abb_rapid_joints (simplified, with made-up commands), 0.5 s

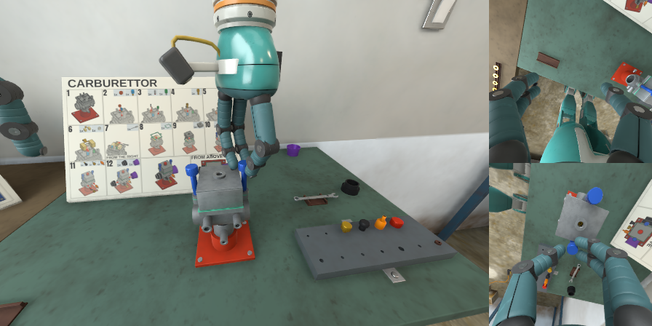R joints 86 40 -67 106 -93 94 -119, 400 -45 174, 0 0 -100, 93 37 0, 14, tips 0 -16 145, 12 14 147, -12 15 146. L joints 85 79 -67 124 -81 87 -5, 369 239 221, 0 -1 -100, 35 -94 1, 95, tips 0 56 146, 12 -55 147, -12 -56 147. Torso joints 482. Base. Head -9 29. Camera 198 -14 284, 87 -13 -48, -15 -99 0
T_ROB_R: MoveAbsJ [86.4,40.1,-66.7,106.5,-93.2,94.2,-118.7], v10, fine, tool0;
T_ROB_R: g_MoveTo 13.7;
T_ROB_R: Set_thumb [0.0,-16.2,145.1];
T_ROB_R: Set_index [11.5,14.5,146.6];
T_ROB_R: Set_middle [-11.5,14.7,146.4];
T_ROB_L: MoveAbsJ [84.9,79.0,-66.6,124.5,-81.1,87.3,-4.6], v10, fine, tool0;
T_ROB_L: g_MoveTo 94.6;
T_ROB_L: Set_thumb [0.0,56.3,145.8];
T_ROB_L: Set_index [11.5,-55.3,146.6];
T_ROB_L: Set_middle [-11.5,-55.5,146.7];
Set_torso [481.7];
Set_base [0.0,0.0,0.0];
Set_head [-8.6,28.6];

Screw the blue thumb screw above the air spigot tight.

T_ROB_R: MoveAbsJ [85.3,39.5,-65.2,106.4,-94.2,95.0,-52.1], v20, fine, tool0;
T_ROB_R: g_MoveTo 0.0;
T_ROB_R: Set_thumb [0.0,-2.7,140.5];
T_ROB_R: Set_index [11.5,2.6,142.9];
T_ROB_R: Set_middle [-11.5,4.1,143.0];
T_ROB_L: Set_thumb [0.0,56.4,145.8];
T_ROB_L: Set_index [11.5,-55.2,146.8];
T_ROB_L: Set_middle [-11.5,-55.9,146.6];
Set_head [-8.4,28.6];
